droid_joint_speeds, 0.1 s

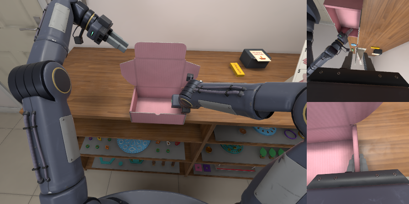R joints -31 25 -9 110 -50 32 57, 508 -95 23, 50 0 -86, 1 -100 0, 9. L joints -4 43 -16 30 45 110 99, 580 154 269, -3 -78 -62, 100 1 -6, 30. Torso joints 416. Base. Camera 53 6 548, 67 5 -74, 7 -100 0

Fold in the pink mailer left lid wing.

[0.00, 0.00, 0.00, 0.00, 0.00, 0.00, 0.00, 1.00, 0.00, 0.01, 0.01, -0.01, 0.00, 0.00, 0.00, 0.73, 0.000, 0.000, 0.000, 0.00]
